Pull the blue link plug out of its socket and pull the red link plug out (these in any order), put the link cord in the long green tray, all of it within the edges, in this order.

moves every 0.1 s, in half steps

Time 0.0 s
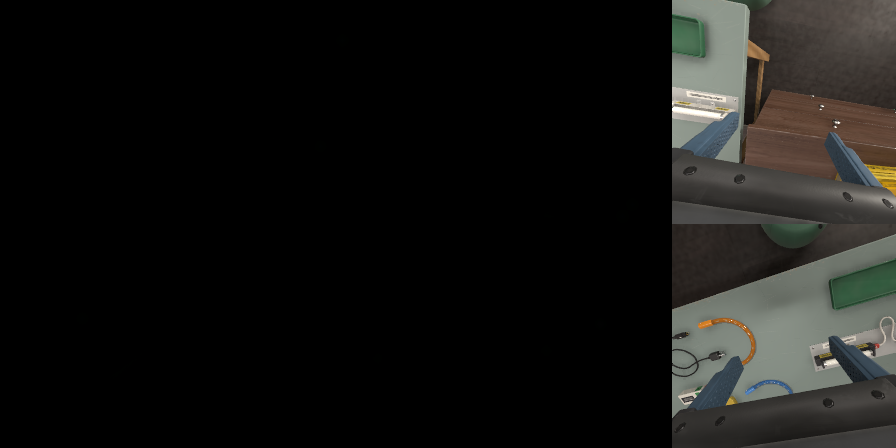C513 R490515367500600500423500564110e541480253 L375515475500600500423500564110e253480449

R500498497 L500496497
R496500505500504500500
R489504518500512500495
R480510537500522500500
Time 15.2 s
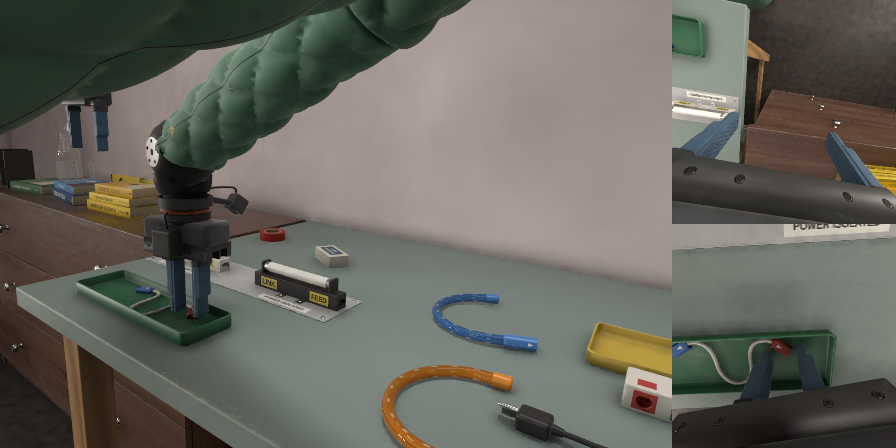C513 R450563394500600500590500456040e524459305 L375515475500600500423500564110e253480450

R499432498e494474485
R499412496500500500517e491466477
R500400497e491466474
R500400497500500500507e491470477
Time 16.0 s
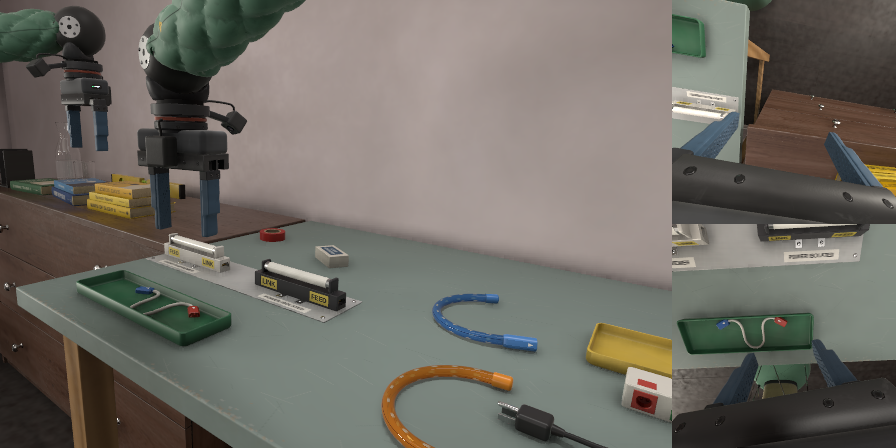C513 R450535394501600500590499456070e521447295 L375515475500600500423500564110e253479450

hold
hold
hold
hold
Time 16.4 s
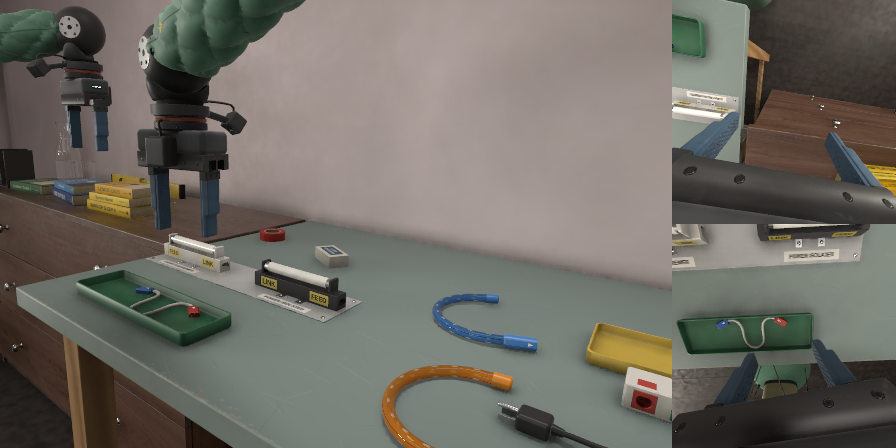C513 R450535394501600500590499456070e521447295 L375515475500600500423500564110e253479450

hold
hold
hold
hold
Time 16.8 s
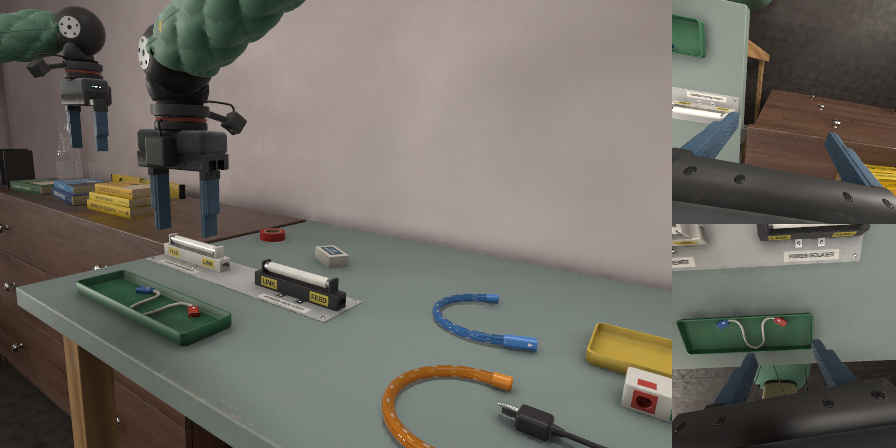C513 R450535394501600500590499456070e521447295 L375515475500600500423500564110e253479450

done
